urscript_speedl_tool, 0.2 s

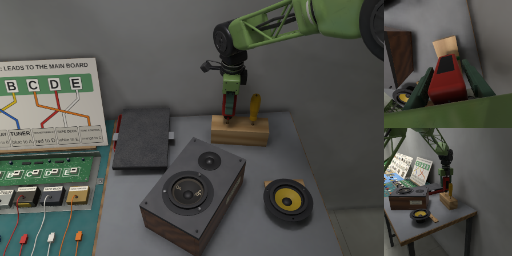R 103 687 755, 0 100 0, 10 1 100, 62. Base. Camera 840, -2 72 69, 100 2 0

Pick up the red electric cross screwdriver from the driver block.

speedl(in_tool([0.000, 0.000, 0.002, 0.00, 0.00, 0.00]), a=5)
rq_move(102)
set_base([0.000, 0.000, 0.00])
